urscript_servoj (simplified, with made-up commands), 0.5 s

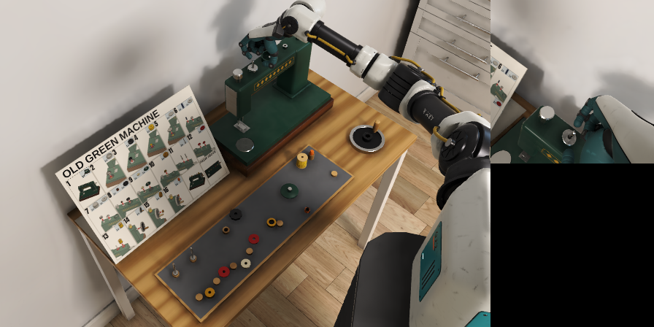R joints 25 60 67 63 -63 3, 486 -644 288, 10 18 -98, 94 -35 3, 21, tips 17 21 106, 17 71 107, 6 44 73, -10 40 63, -22 39 57. Torso joints 427. Base. Camera 261 391 1222, 15 -59 -80, -97 -24 0
servoj([0.4328, 1.0469, 1.1759, 1.1073, -1.1004, 0.0525])
rq_move(199)
set_thumb([0.017, 0.021, 0.106])
set_index([0.017, 0.071, 0.107])
set_middle([0.006, 0.044, 0.073])
set_ring([-0.010, 0.040, 0.063])
set_little([-0.022, 0.039, 0.057])
set_torso([0.427])
set_base([0.000, 0.000, 0.0000])

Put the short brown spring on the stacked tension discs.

servoj([-0.1587, 1.3282, 1.5593, 1.2335, -0.7258, 0.4114])
rq_move(198)
set_index([0.017, 0.072, 0.107])
set_ring([-0.010, 0.040, 0.066])
set_little([-0.021, 0.039, 0.059])
set_base([0.000, 0.000, -0.0002])
